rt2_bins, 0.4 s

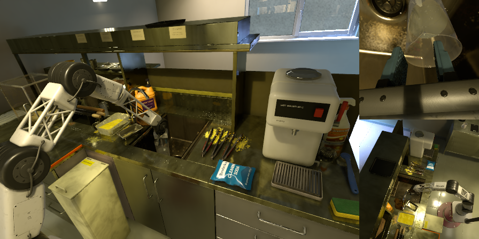R 898 -164 800, 23 9 -97, -32 95 1, 42. Camera -130 -727 1620, 81 32 -49, 31 -94 -11

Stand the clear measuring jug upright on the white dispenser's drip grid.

0 146 117 120 150 82 124 141
